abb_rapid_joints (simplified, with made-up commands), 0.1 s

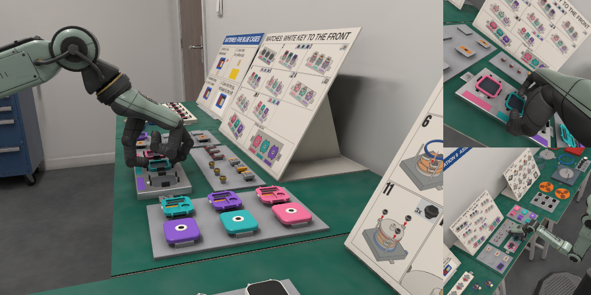R joints -21 -4 112 1 -71 0, 502 191 815, -2 1 -100, 93 37 -1, 23, tips 23 27 129, 23 84 130, 8 54 76, -13 51 67. Torso joints 672. Camera 709 -461 1050, -12 95 -28, 99 12 -3
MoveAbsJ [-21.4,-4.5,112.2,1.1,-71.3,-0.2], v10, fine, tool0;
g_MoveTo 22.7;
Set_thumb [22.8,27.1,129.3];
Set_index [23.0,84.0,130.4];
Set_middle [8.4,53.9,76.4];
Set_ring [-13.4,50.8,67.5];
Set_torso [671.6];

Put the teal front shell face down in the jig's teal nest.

MoveAbsJ [-21.4,-4.5,111.9,1.1,-71.0,-0.2], v20, fine, tool0;
g_MoveTo 19.3;
Set_thumb [22.8,26.2,129.3];
Set_index [23.0,83.1,130.4];
Set_middle [8.4,53.9,76.3];
Set_ring [-13.4,50.9,67.4];
